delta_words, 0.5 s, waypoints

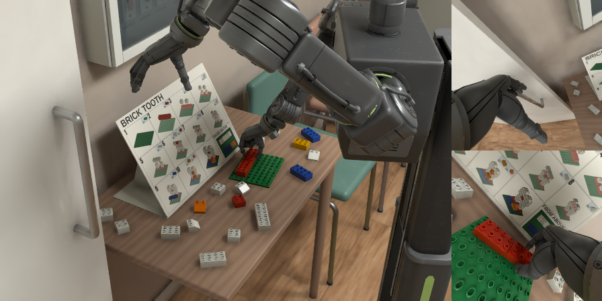R 81 1031 1546, 0 100 1, -93 0 37, 17, tips 12 18 104, 13 59 105, 6 37 57, -8 35 50, -18 34 45. L -123 540 1057, 0 100 0, 100 0 -10, 81, tips 13 10 103, 18 -89 104, 3 -90 105, -11 -90 102, -24 -88 86. Base. Camera 1058, 0 55 84, 100 0 0

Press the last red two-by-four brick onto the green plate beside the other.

R down 13 tipaway 0 close 17t505540481i507461480m500500498r500499501l500500499 L right 0 tipaway 0 B500501500
